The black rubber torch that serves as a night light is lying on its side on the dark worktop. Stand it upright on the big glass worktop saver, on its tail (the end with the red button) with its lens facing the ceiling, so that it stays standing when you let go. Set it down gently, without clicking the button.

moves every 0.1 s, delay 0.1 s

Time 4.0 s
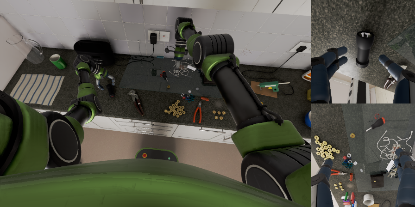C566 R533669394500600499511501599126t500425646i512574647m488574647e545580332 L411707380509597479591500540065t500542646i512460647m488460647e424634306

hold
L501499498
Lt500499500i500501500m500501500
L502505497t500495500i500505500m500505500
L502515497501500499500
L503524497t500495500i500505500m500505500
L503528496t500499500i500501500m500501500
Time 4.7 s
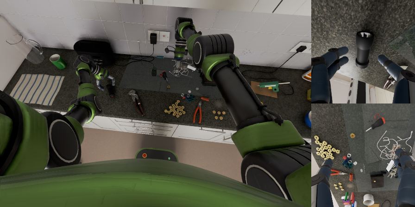C566 R533669394500600499511501599126t500425646i512574647m488574647e545580332 L411708379509597479591500541059t500539646i512463647m488463647e424634306

L503525496t500494499i500505499m500505499
L503520497t500497500i500503500m500503500
L502512498t500492499i500506499m500506499
Lt500499500i500501500m500501500
Lt500501500i500499500m500499500
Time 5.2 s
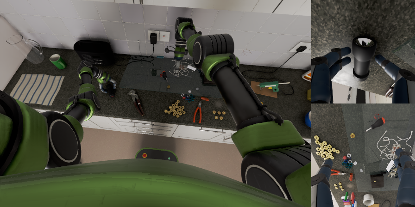C566 R533669394500600499511501599126t500425646i512574647m488574647e545580332 L412718379510597480591499541048t500533645i512468647m488468647e422632308

Lt500500501i500500501m500500501
Lt500491500i500509500m500509500
Lt500488500i500512500m500512500
Lt500488500i500512500m500512500
Lt500498499i500502499m500502499
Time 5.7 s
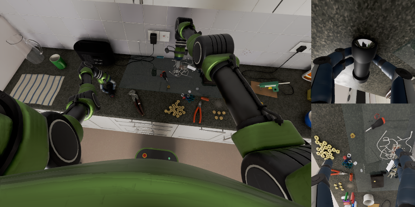C566 R533669394500600499511501599126t500425646i512574647m488574647e545580332 L412719379510597480591499541032t500525646i512475647m488476647e422632309

Lt500493497i500506498m500505498
Lt500486494i500511496m500510496
Lt500483493i500513496m500512496
Lt500482493i500515495m500515495
Lt500483494
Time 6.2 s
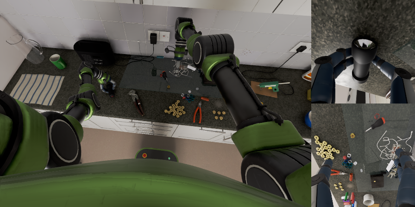C566 R533669394500600499511501599126t500425646i512574647m488574647e545580332 L412719379510597480591499541028t500522644i512477646m488476646e422632308

Lt500484495
hold
hold
hold
hold
L502497497
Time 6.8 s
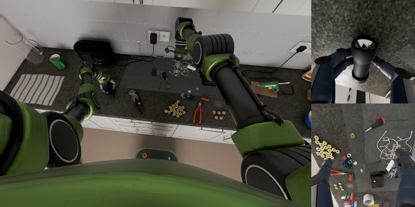C566 R533669394500600499511501599126t500425646i512574647m488574647e545580332 L412719379510597480591499541028t500522644i512477646m488477646e422632308

hold
L502497497
hold
hold
L501490499501500501500
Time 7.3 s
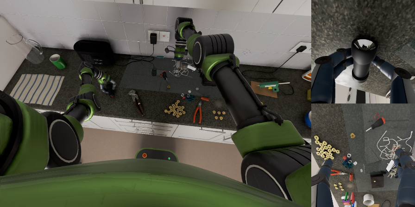C566 R533669394500600499511501599126t500425646i512574647m488574647e545580332 L412719378510597480591499540027t500522644i512478646m488476646e423632308

L502482500503500502500
L504474501509501503500
L507469500514502504500
L509467501520503505500
L512467501522504505500
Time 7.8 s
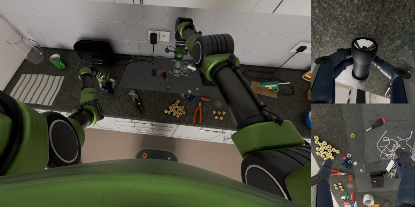C566 R533669394500600499511501599126t500425646i512574647m488574647e545580332 L413711379506599490592498539027t500522644i512478646m488476646e426638301

L515469503524504505500
L517472505524504505500
L519476506524504505500
L520478507525504506500
L522481508525504506500
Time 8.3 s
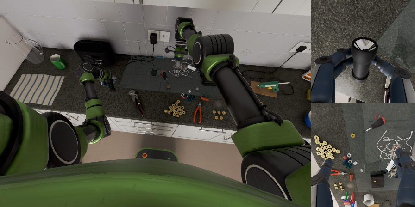C566 R533669394500600499511501599126t500425646i512574647m488574647e545580332 L419700383499598521594494533027t500522644i512478646m488476646e433647285

L523483509525504506500
L524486509525504505500
L524489510525504505500
L525492510525504505500
L524495510524504506500
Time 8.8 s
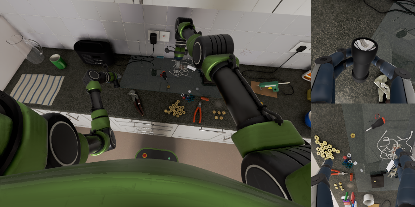C566 R533669394500600499511501599126t500425646i512574647m488574647e545580332 L427695388494585553596491525027t500522644i512478646m488476646e440652272

L524498510524504506500
L523500510525504506500
L523503509525504505500i500513496m500516495
L522506508525504505500
L520508508525504505500
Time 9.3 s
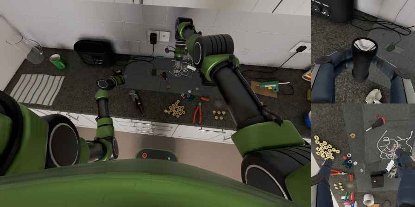C566 R533669394500600499511501599126t500425646i512574647m488574647e545580332 L437694393492560580598492516027t500522644i512478646m488477646e444654262

L518510507524504505500
L515512506523503505500
L513513505521503505500
L510514504518503505500
L508515503515502504500
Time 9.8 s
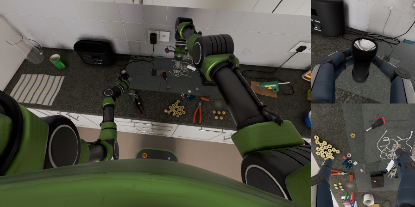C566 R533669395500600499511501599126t500425646i512574647m488574647e545580332 L443698397493535593599494510027t500522644i512478646m488477646e445654261

L506516502
L505517500
L503512500
hold
hold
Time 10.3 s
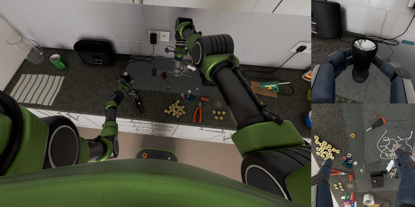C566 R533669394500600499511501599126t500425646i512574647m488574647e545580332 L445704398493525597600496508027t500522644i512478646m488477646e444653265

hold
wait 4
L500500499
hold
hold
hold
